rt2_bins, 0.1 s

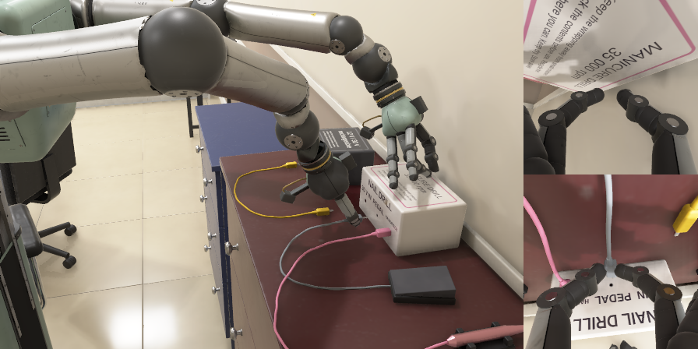R 676 -100 1044, 49 13 -86, -15 99 6, 8, tips 0 -14 145, 23 103 128, 0 12 144, -23 101 130. L 831 -75 1130, 43 -45 -78, 69 72 -3, 13, tips 0 16 145, 23 -102 130, 0 -15 146, -23 -102 129. Camera 450 -929 1575, 5 89 -46, 100 -7 -2

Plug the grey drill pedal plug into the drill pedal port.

0 130 128 129 128 127 128 255 128 128 128 128 128 128 128 128 128 128 128 128 128 128 126 128 128 128 227 128 128 128 128 128 128 128 128 128 128 128 128
